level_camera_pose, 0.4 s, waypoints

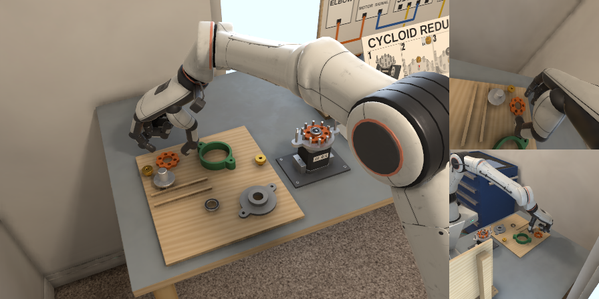R -172 592 659, 1 100 1, -98 1 17, 38, tips 21 25 166, 21 107 167, 8 62 105, -14 57 94, -30 56 85. Camera 635, -5 67 74, 100 7 0
R457648415501600501402501517038t500500500i500500500m500500500r500500500l500500500

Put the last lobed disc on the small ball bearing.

R456652415500600501402500517038
